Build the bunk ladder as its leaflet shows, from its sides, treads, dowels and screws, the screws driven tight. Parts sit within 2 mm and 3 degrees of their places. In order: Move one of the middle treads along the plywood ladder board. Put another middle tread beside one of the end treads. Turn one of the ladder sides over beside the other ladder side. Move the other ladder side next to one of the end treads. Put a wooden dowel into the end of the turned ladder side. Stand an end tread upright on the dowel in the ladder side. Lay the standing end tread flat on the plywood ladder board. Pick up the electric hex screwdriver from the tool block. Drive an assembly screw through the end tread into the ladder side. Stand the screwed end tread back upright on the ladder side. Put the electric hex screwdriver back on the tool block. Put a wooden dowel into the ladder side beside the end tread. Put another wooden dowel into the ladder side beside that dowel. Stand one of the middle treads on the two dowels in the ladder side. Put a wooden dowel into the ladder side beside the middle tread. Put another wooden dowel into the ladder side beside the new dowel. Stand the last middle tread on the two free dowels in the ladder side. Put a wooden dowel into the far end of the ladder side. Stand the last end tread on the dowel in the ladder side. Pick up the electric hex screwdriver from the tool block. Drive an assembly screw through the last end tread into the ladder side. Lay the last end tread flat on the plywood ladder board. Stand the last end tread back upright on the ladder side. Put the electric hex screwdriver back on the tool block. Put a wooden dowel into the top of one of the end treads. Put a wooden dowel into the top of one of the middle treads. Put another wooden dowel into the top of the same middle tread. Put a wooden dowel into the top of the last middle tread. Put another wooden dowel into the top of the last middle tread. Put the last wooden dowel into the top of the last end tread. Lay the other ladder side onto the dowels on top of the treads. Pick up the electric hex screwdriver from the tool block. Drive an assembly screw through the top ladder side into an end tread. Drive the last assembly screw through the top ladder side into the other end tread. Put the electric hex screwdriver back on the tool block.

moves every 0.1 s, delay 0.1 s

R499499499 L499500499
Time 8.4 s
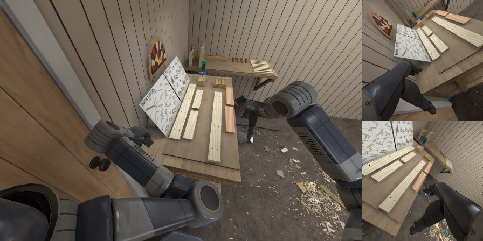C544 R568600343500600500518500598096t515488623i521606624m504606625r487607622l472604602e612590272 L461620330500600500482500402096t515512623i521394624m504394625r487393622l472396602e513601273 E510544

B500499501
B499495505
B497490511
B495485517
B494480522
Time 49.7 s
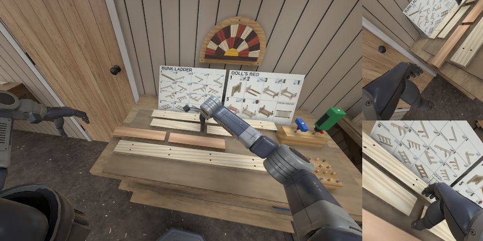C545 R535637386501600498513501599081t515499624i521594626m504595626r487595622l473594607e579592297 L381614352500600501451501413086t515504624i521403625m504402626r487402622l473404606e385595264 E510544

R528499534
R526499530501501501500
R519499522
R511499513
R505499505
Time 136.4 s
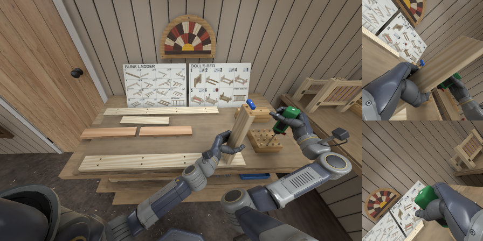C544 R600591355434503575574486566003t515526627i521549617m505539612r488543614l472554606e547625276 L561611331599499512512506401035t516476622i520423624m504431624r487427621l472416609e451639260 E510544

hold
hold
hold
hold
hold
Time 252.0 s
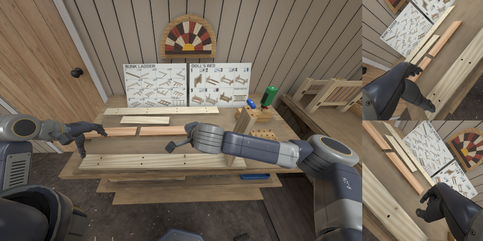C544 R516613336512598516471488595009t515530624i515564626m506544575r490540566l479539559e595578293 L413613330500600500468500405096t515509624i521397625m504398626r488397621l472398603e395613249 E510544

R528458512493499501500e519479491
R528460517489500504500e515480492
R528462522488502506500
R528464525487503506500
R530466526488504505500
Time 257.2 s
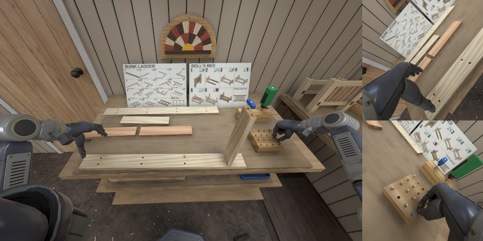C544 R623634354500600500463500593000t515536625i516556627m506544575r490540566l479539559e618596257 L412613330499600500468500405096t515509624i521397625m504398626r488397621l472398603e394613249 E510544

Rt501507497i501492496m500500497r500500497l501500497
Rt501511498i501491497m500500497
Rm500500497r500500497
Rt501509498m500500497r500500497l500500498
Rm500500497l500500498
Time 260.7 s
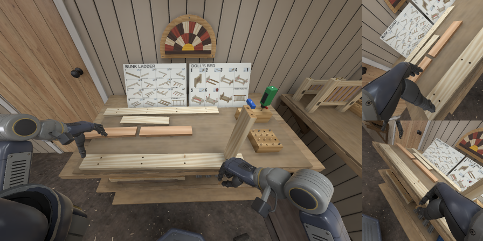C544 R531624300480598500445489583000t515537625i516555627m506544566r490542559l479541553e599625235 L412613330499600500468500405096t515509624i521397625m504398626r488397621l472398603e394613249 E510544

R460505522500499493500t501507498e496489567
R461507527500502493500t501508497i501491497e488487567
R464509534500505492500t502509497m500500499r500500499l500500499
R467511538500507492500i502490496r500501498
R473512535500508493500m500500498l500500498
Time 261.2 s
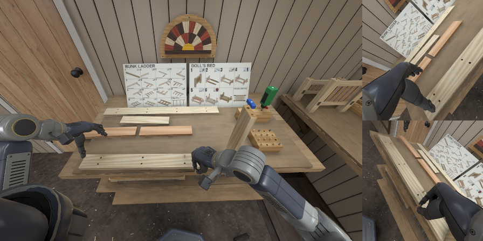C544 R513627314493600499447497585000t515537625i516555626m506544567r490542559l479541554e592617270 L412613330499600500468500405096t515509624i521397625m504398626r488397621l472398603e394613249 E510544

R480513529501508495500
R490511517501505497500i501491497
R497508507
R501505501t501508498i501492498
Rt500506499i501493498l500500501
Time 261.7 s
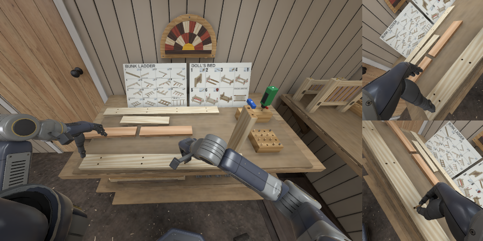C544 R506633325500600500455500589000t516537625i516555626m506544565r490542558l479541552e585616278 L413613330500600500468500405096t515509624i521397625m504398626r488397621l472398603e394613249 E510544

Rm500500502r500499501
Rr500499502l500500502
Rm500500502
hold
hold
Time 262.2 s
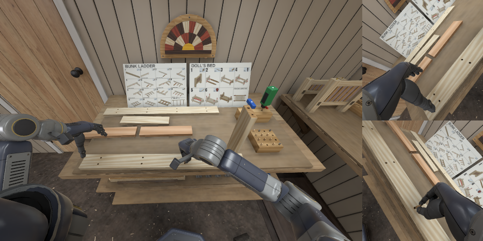C544 R506633325499600500455500589000t515536625i516555626m506544567r490541560l478541554e585616277 L413613330500600500468500405096t515509624i521397625m504398626r488397621l472398603e394613249 E510544

hold
hold
R502500499
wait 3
R500503500499501499500
R500506502
R501506501
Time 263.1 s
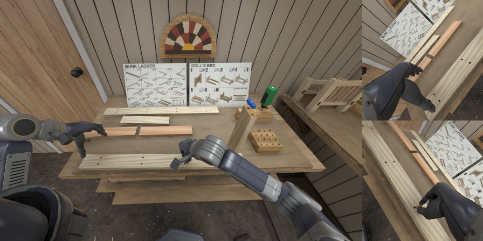C544 R506635325500600499455501589000t515536625i516555626m506544567r490541560l478541554e585616277 L413613330500600500468500405096t515509624i521397625m504398626r488397621l472398603e394613249 E510544

R501505499
R501504499
R501503499
R501502499
hold
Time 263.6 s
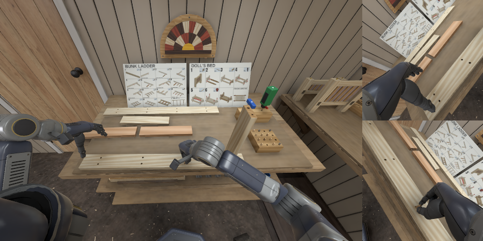C544 R506637325500600499455501589000t515537625i516555626m506544567r490541560l478541554e585617276 L413613330500600500468500405096t515509624i521397625m504398626r488397621l472398603e394613249 E510544

hold
Rt501505498i501495498m500500501
Rt500502500i500498500m500500501
Rt500499500i500501500m500500499
Rt500498500i500502500m500500499
Rt500496500i500503500
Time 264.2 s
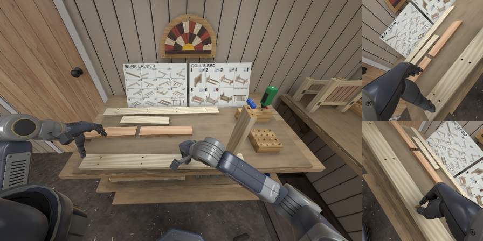C544 R506637325500600499455501590000t515535625i516555626m506544567r490541560l478541554e585617276 L413613330500600500468500405096t515509624i521397625m504398626r488397621l472398603e394613249 E510544

Rt500495500i499505500
Rt500494499i499511498m500500503r500500502l500500502
Rt500497499i499512496m500500505r500500503
Ri499509497m500500506
Ri500503500m500499504r500500502l500500502
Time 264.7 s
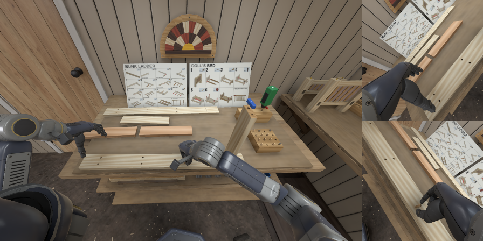C544 R506637325500600499455501589010t515530624i515566624m506544572r490541563l478541556e585617276 L413613330500600500468500405096t515509624i521397625m504398626r488397621l472398603e394613249 E510544

Ri500499502m500500502r500500502
Ri500497501m500500501
Rr500500502
Rm500500501r500499501l500499501
Rr500499501
Rr500499501l501499502
Rl501499501
hold
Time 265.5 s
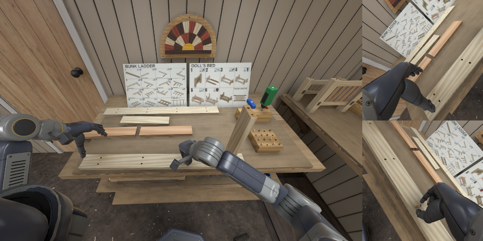C544 R506637325500600499455501589009t515530624i515564625m506543574r490540566l479539559e585617276 L413613330500600500468500405096t515509624i521397625m504398626r488397621l472398603e394613249 E510544

hold
R501496499
R501493499
R500492499e501493506
R500492499
R499495502501499500500
R497498505
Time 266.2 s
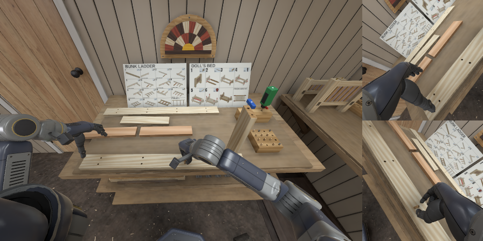C544 R506634326500600499455501589009t515530624i515564625m506543574r490540566l479539559e585615278 L413613330500600500468500405096t515509624i521397625m504398626r488397621l472398603e395613249 E510544

R496500507
R496500506
R498503503
R500507501
R501510499t500501500
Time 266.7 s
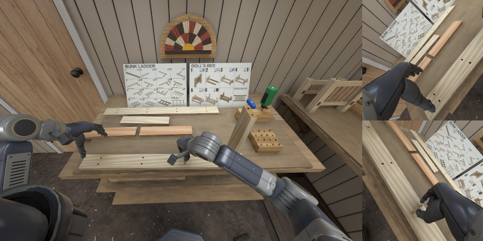C544 R504635329500600500455500589009t515529624i515564625m506543574r490540566l479539559e584615279 L413613330500600500468500405096t515509624i521397625m504398626r488397621l472398603e395613249 E510544

R501512499t500501500
R501514499
R501515500
R502514500
Rt501501501
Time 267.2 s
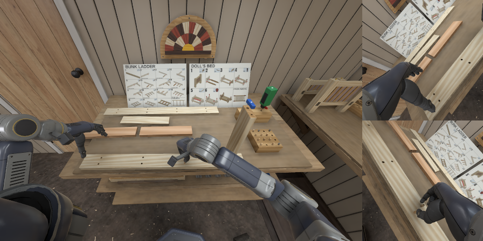C544 R504637329500600500455500589009t514530624i515564625m506543574r490540566l479539559e584616279 L413613330500600500468500405096t515509624i521397625m504398626r488397621l472398603e395613250 E510544

hold
hold
R501508500 L506502505500499500500t500494500i500505500m500504499r500506500l501506503
R501503500 L513505511500498500500l501508504
R502491500501500501500 L522509519500497500500t500495500i500505500m500505500r500506500l500504502
R503478499502499502500 L530511525500496500500t500495500i500504500m500506501r500505500l500503501
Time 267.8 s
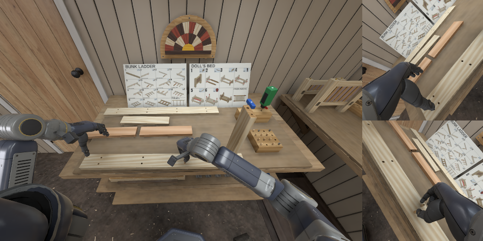C544 R504637329501600499455501589008t515530625i515564625m506543574r490540566l479539559e584615279 L416615333500600500470500404087t515504624i521402625m504402625r488402621l472404606e395614253 E510544

R505464498504496503500e508487508 L535512527500495500500t500494501m500503501
R507456497506493505500e513485507 L537513528500494500500t500478501i500511501m500506500
R509451497505491506500e513484506 L538515529501494500500t500495500i500502500m500501499
R509449498503491507500e510482508 L538515529501494500500t501483499i500509500m500506499
R507448498500492507500e508479512 L537515530501494500500t500511499i500496499m500499500
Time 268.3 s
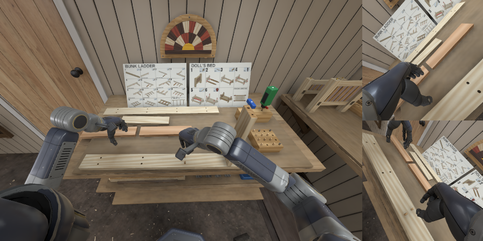C544 R507615328492599506446490583008t515531625i515564625m506543574r490540566l479539559e589607283 L435623349500600500480500402066t515490625i521410626m504408625r488406621l473409608e399615268 E510544

R506448498499493506500e504476515 L537515530501494500500
R506448499498494505500e502472517 L537514530500494500500
R505449499498496504500 L537514529500494500500
R505449500499498503500 L536515529501494500500
R505449502499499501500 L535514528501495500500
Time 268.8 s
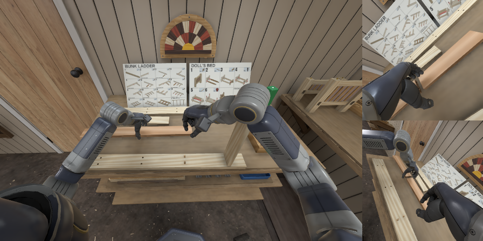C545 R509587328482598503438486578008t515531625i515564625m506543574r490540566l479539559e590592292 L455631365500600499491499400077t515499624i521407625m504407625r488406621l473409608e408613287 E510544

R504450503499501499500 L530511524501496500500e518493526
R501450504500504497500 L522508518501496500500
R497451504501505495500e487449515 L512505509
R492452504500506493500e488439510 L505501503e503501502
R487455505499506491500e484435505 Le501499501
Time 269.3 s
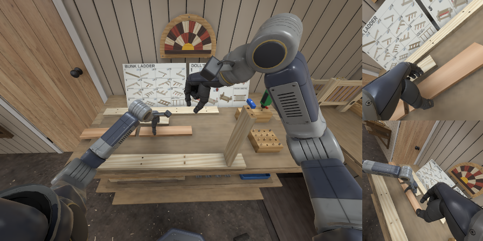C545 R510560331487599503442490581008t515531625i515564625m506543574r490540566l479539559e584564300 L467636375500600500498500400077t515499624i521407625m504407625r488406621l473409608e415611295 E510544

R484460504498505491500e476442503
R485472502498504493500
R490483501498503496500 L500500499
R496493500499501498500
hold
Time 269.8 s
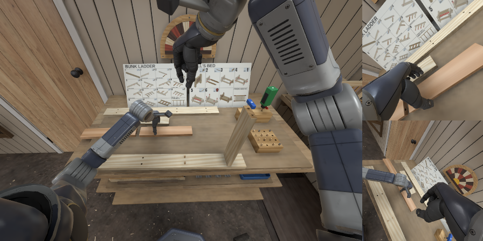C545 R503545333500600499447501585008t515531625i515564625m506543574r490540566l479539559e574545301 L467637376500600500498500400077t515499624i521407625m504407625r488406621l473409608e415611295 E510544

hold
R501499498
hold
hold
L500504498
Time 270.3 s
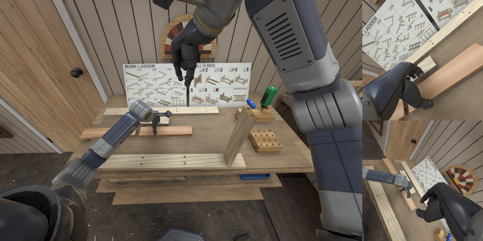C545 R503544333500600500447500585008t515531625i515564625m506543574r490540566l479539559e574545301 L467637376500600500498500400077t515499624i521407625m504407625r488406621l473409608e415611295 E510544

L500510498
L500515498
L501517498
L501514498
L501510499
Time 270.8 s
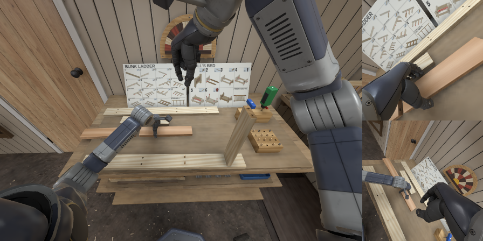C545 R503544333500600500447500585008t515531625i515564625m506543574r490540566l479539559e574545301 L467644375500600500498500400077t515499624i521407625m504407625r488406621l473409608e416615292 E510544

hold
L500502499
hold
hold
Lt500495500i500506500m500505500r500506500l499505501
Ll499505501
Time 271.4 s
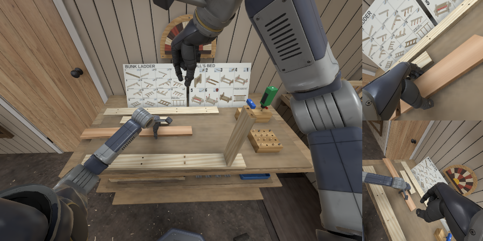C544 R503545333500600500447500585008t515531625i515564625m506543574r490540566l479539559e574545301 L467645376500600501498501400076t515499624i521408625m504408625r488408621l473410609e416616292 E510544

Lt500495500i500506500m500505500l499504500
Lt500495500i500506500m500505500r500505500l499499499
Lt500496500i500506500m500505500r500505500l499497498
Lt500496500i501500500m500505500r500505500l499495498
Lt500501500m500505500r500505500l499492498
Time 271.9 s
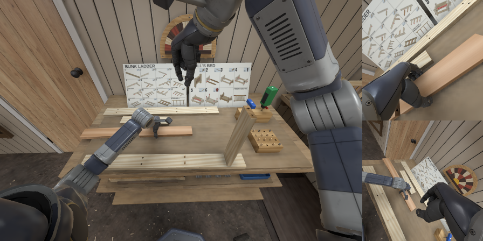C545 R503544333500600500447500585008t515531625i515564625m506543574r490540566l479539559e574545301 L467646375500600500498500400062t515493624i521416625m504416625r488416621l473417611e416616291 E510544

Lt500488500i500506500m500502500r500505500
Lt502463493i499520498m500508499l500496499
Lt505442480i499532494m500514497r500507499l500501500
Lt506438474i499534492m500517496r500509499
Lt506438473i499537491m500520495
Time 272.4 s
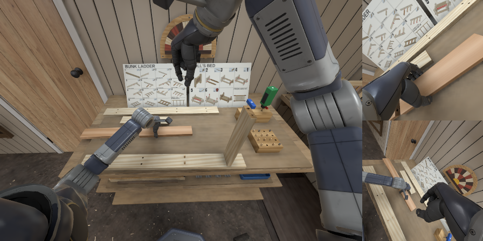C545 R503544333500600500447500585008t515531625i515564625m506543574r490540566l479539559e574545301 L467646375500600500498500400057t516489625i521417625m504417625r487418621l473413610e416616291 E510544

Lt506439472i500537490m500521495l500502500
Li500538490m501521495
Ll500502500
L500496499
L500491499t505439472l500502500
L503482497502500500500
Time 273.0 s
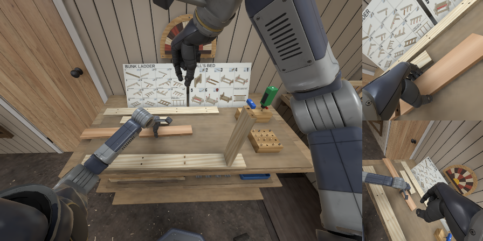C545 R503544333500600500447500585008t515531625i515564625m506543574r490540566l479539559e574545301 L467644375500600500498500400057t517489625i520416625m504417625r487419622l472416610e416615292 E510544

L506474494503500498500e497494505
L513468489506499495500t504439472l500502500e497498501
L520468482510498492500e500507493
L526471477513498490500e504514486
L528473476514498489500e507517484
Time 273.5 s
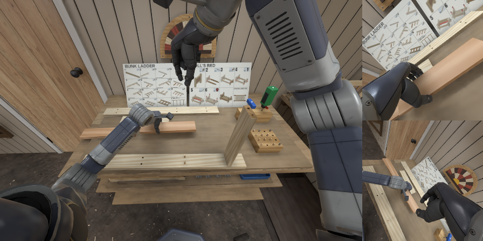C545 R503544332500600500447500585008t515531625i515564625m506543574r490540566l479539559e574545301 L473631370508599512500512401057t516489625i520417625m504417625r487419621l473419610e416617289 E510544

L528473479514497488500t504439472l500501500e510517485
L526473483513497487500e512515487
L524474487512498487500e512514488
L522476490512498486500e512513489
L520478494510499484500
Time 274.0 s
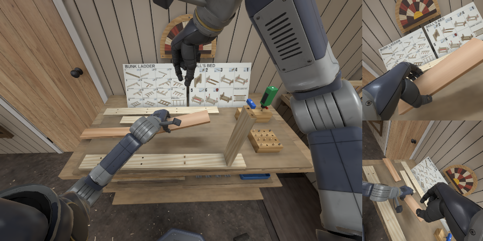C545 R503544333500600500447500585008t515531625i515564625m506543574r490540566l479539559e574545301 L488617362528589536510535407057t515489625i520417625m504417625r487418621l472420610e422625282 E510544

L517481496508500483500
L514486497507501483500
L513490495505503482500
L512495492503505482500
L511498489502507482500e507512470
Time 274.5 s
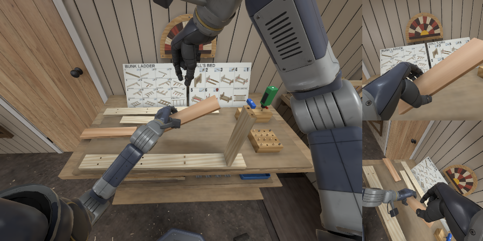C545 R503544333500600500447500585008t515531625i515564625m506543574r490540566l479539559e574545301 L498608360557568545521541411057t515489625i520417625m504417625r487418622l472420610e427632271 E510544

L511501485501508483500e508511467
L511503482500508483500e511511464
L511504480500508483500e514509463
L511503479500509483500e508505467
L511502477500509484500e486497478
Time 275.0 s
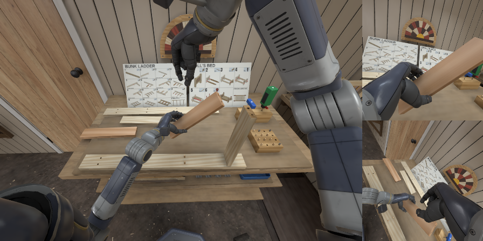C545 R503544333500600500447500585008t515531625i515564625m506543574r490540566l479539559e574545301 L505609352580548536520536409057t514489625i520417625m504417625r487418622l472420610e433637252 E510544

L510503475499509484500e465489488
L509505473497510484500e457484493
L508505472496511485500e458481497
L507502472496511485500e458477504
L504500473495510485500
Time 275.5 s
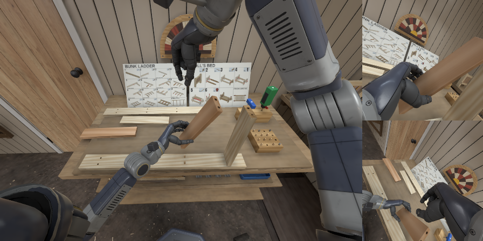C544 R503544333500600500447500585008t515531625i515564625m506543574r490540566l479539559e574545301 L510610338596523518512527404057t514489625i520417625m504417625r487418622l472420610e413629248 E510544

L499498477493509486500
L491496483491508488500
L486495490490507490500
L484497496491505493500
L488501499493503496500
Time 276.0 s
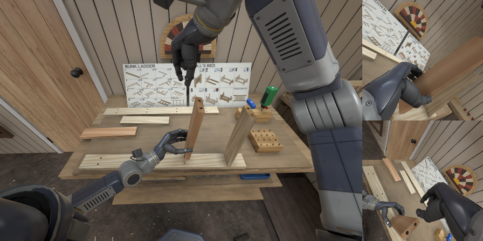C544 R503544333500600500447500585008t515531625i515564625m506543574r490540566l479539559e574545301 L507609329600502502502510401057t514489625i520417625m504417625r487418622l472420610e391608259 E510544

L495504499
L500504499
hold
hold
hold
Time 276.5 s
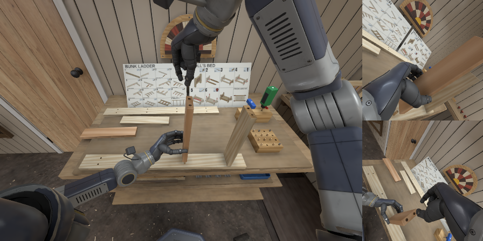C545 R503544333500600500447500585008t515531625i515564625m506543574r490540566l479539559e574545301 L504610329600500501501506400057t514489625i520417625m504417625r487418622l472420610e389604262 E510544

hold
hold
L501499498
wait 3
L500506498500499498500
L499512497499499496500
L499511498
L500506498
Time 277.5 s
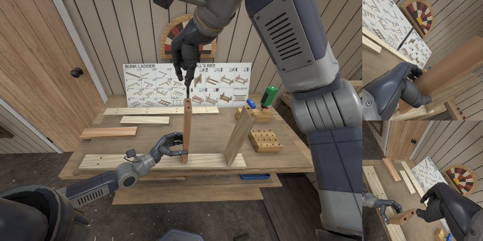C544 R503544333500600500447500585008t515531625i515564625m506543574r490540566l479539559e574545301 L504614328600497502502505400057t514489625i520417625m504417625r487418622l472420610e390604262 E510544

L501504499
L501503499
L501504498
L501505498
L501505499
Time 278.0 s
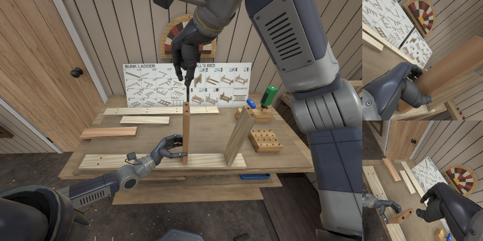C544 R503544333500600500447500585008t515531625i515564625m506543574r490540566l479539559e574545301 L504616328600496501502505400057t514489625i521417625m504417625r487418622l472420610e390604263 E510544

hold
hold
R501507499
R501516499
R502524498e511514500
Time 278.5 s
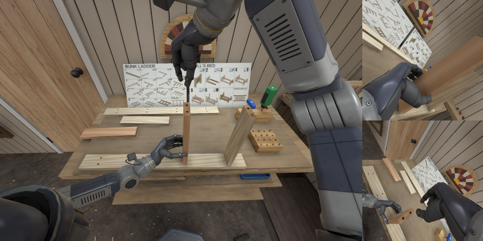C544 R503547333501600500447500585008t515531625i515564625m506543574r490540566l479539559e575548302 L504616329600496501501506400057t515489625i521417625m504417625r487418622l472420610e390604264 E510544

R501530498e518512497
R501531498e517513497
R501528498e511516499
R501521498e507516500
R501514499e504511500 L501505499
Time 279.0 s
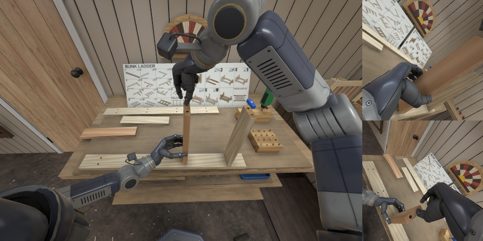C544 R503562332500600500447500585008t515531625i515564625m506543574r490540566l479539559e581555301 L504616329600496501501506400057t515489625i521417625m504417625r487418622l472420610e390604264 E510544

R501511499e503508500 L501506499
R501515499t500498500e503510500 L501508499
R502518500e505510499 L501509499
R501521500t500496500 L501510499
R501524501t500495501 L502511499499500500500
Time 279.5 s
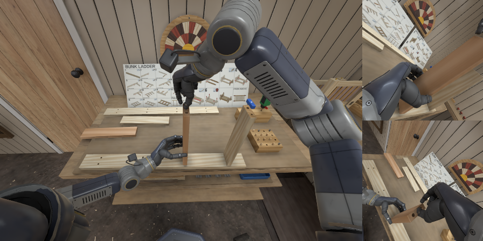C544 R503565333499600500447500585004t515534623i515564625m506543574r490540566l479539559e582557302 L504619330600496501502506400057t516488625i521416625m504417625r487418622l472420610e390605266 E510544

R501526502t500494502 L502512499
R501526502t501493503 L502512499498500501500
R501527503t501491504 L502511500
Rt501490505 Ll500502500
Rt502488505
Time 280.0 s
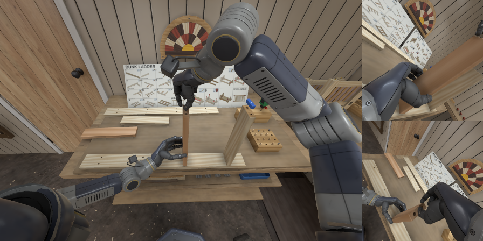C544 R503567333499600500447499585003t514536621i515564625m506543574r490540566l479539559e583559303 L504620330600494502502507400057t517488625i521416625m505416625r488417622l473420610e391605267 E510544

Rt502487506
Rt502486505
Rt503485505 L502509500
Rt503484505 L502510500
Rt503483505 L502512500
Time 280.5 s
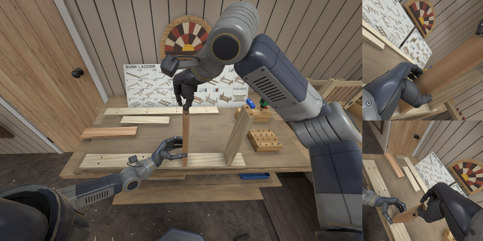C544 R503566333499600500447499585004t514534623i515564625m506543574r490540566l479539559e582558303 L504620330600494502502507400057t517488625i522416625m505416625r488417622l473420610e391605267 E510544

Rt504483504 L502513500
Rt504482503 L501513500t505440472m499521495r500509499l500502500
L501513500
Rt505482502
hold
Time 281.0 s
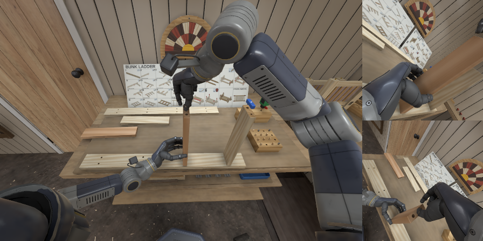C544 R503566333499600500447500585006t514532625i515564625m506543574r490540566l479539559e582558302 L504621330600494502502508400057t519487625i522415626m505416625r488417622l473421610e391606267 E510544

hold
R502522501t505482503 Lt501451483i498530495m500516497r500507499
R502516500 Lt500482498i499510500m500506500r500502500l500501500
R501506500 L501509501t500501500i500499500m500499500r500499500l500499500
R502495499 L501506501t498502500i500498500m500498500r500498500l500497500
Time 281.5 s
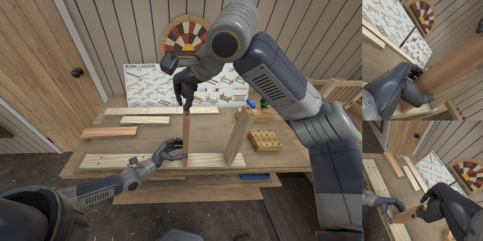C544 R503566333500600499447501585011t516528625i515564625m506543574r490540566l479539559e582557302 L504622329600495501502506400059t523490625i522415626m505416626r488417622l473421609e391606266 E510544

R505487500 L500501501t497502500i500496500m500496500r500496500
R510482504500499501500t499503499 L500497499t498502499i500495500m500496500r500495500l500496500
R521490512498498500500t497513498 L499496499t497512499i500488500m500489500r500489500l499489499
R531502521497497500500t496514498 L498497499t495520498i499483499m500482500r500482500l499483496
R538512527497497500500e522514492 L492498499t496516499i499486498m499484499r500486500l499485495
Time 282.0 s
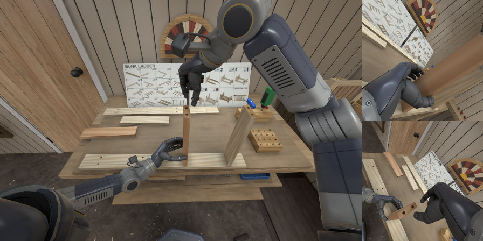C544 R511561338501600496445504583013t516526625i515564625m506543574r490540566l479539559e585557300 L503622329600496502502505400085t518503624i522402626m505404626r488404622l472408608e390605265 E510544

R541517527497496500500e522515491 L485500499t497507500i499493499m499492499
R542518524497496500500t500502499e521516490 L480500499500498502500t499499500i499500500m500501499r500500499
R542519522498496500500 L478500500500496504500t500497501i500504501r500501500l500498499
R542520520500497500500 L480500503501493508500t500497501r500501500
R543522518500497501500 L483500507500491512500m500501500
